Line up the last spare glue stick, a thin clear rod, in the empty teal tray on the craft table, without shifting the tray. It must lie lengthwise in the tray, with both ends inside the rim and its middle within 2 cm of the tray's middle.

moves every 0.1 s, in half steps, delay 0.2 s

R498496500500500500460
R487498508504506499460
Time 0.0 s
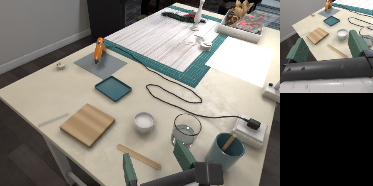C543 R510577296469510595595504531094e506580236

R471502522508516501460
R452506535512526502460
R441508542517530504484
R436508545519532504500
R434508545520532501500
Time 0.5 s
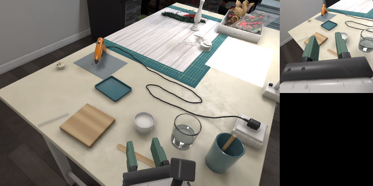C543 R502579303485501599599503515038e491586239

R432510546520532501500
R430510548523532503500
R428510550521532503500
R426512550517534504500
R433514543511530505500
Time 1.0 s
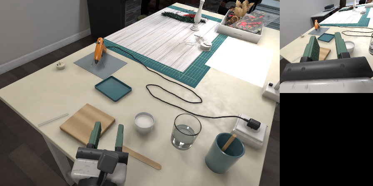C543 R484582316514482597599506487038e463597249

R448512533505524505500
R459508526501518504500
R461506524501516504500
R455510528497518508500
R445518538490524514500
